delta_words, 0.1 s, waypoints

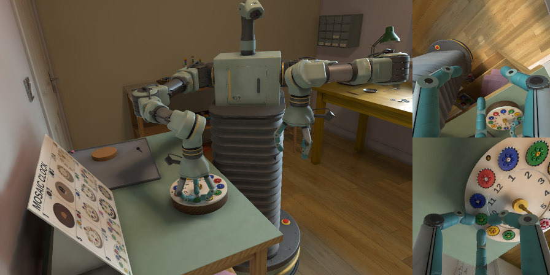R -62 521 757, 0 100 0, 84 0 54, 25, tips 0 -21 133, 18 11 132, -18 10 133. L 268 421 860, 0 100 0, 24 0 -97, 80, tips 0 48 147, 42 -24 147, -41 -24 146. Base. Camera 1368, -2 39 92, 100 6 0

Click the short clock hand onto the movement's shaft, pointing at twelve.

R up 4 open 1t500499500i500500500m500500500 L away 1 tipleft 1 open 1t500500500i500500500m500501500 B500500500
